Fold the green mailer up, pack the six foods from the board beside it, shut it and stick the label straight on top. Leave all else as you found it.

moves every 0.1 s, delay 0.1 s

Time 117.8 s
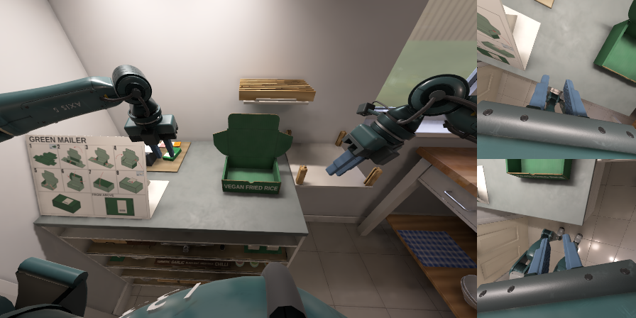C539 R559573326459591510589537528022e624540261 L444579350498599517599500513026e385533296 E512540

B497538450
B497538451
B497537451
B497535453
B497534455
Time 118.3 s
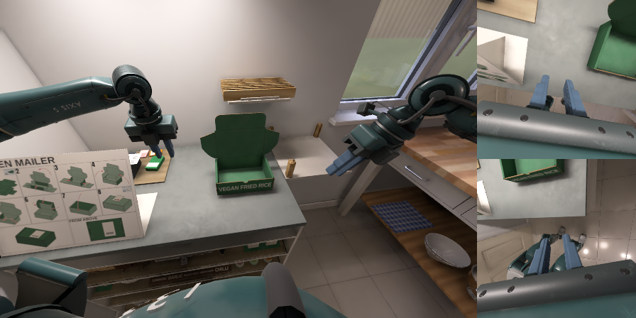C539 R559573326459591510589536528022e625540261 L444579350498599517599500513026e385533296 E512540

B497531459
B497528463
B497524468
B498520473
B499515479
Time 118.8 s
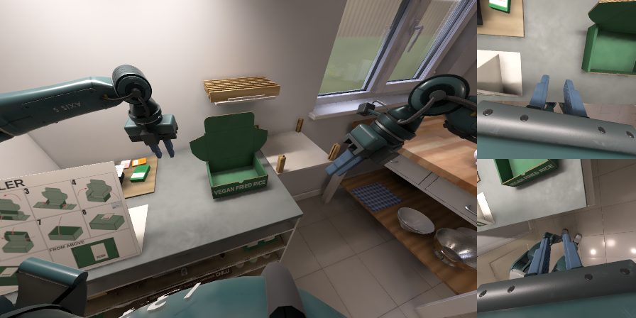C539 R559573326459591510589537528022e625540261 L444580350498599517599500513026e385533296 E512540

B499511486
B499506492
hold
B500500499
B500501498
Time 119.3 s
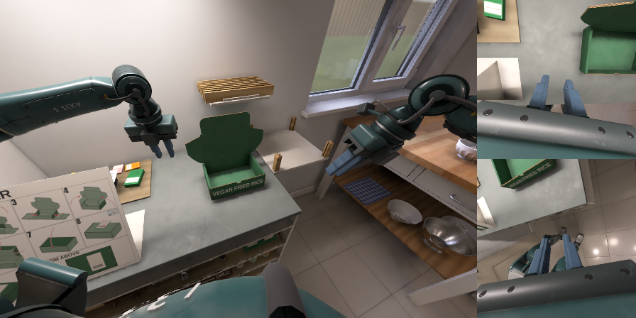C539 R559573326459591510589536528022e625540261 L444579350498599517599500513026e385533296 E512540

B500503496
B499504495
B499505494
B499506493
B499506492
